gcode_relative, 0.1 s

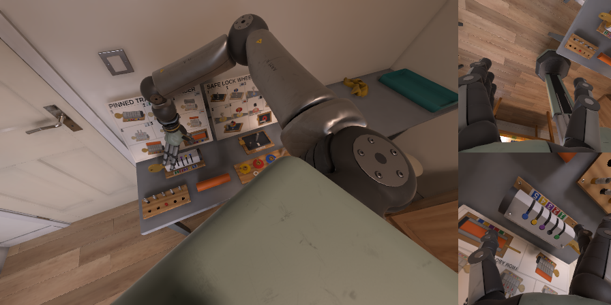R 548 -155 117, -3 -1 -100, -35 94 0, 126, tips 0 -74 145, 23 101 130, 0 73 147, -23 98 133. L 454 322 430, 0 0 -100, 0 -100 0, 126, tips 0 76 145, 23 -74 147, 0 -74 147, -23 -74 147. Base. Head -41 56. Camera 109 -46 691, 42 -37 -83, -66 -75 0

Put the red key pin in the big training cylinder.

T1 G91 G1 X-1.9 Y3.2 Z0.2 A0.0 B0.1 C-0.5 S125.2
T1 M100 (thumb) 0.0 4.1 0.8
T1 M100 (middle) 0.0 -4.5 0.2
